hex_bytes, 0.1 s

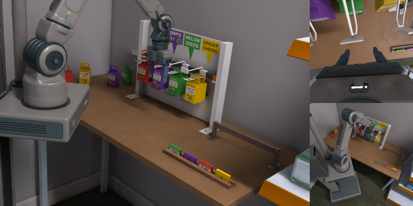R 51 496 1567, 1 100 1, 64 0 -77, 72. Base. Camera 707, 3 36 93, 100 -8 0

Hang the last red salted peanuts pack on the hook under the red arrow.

7BD6D580D7FA80783458B800800800
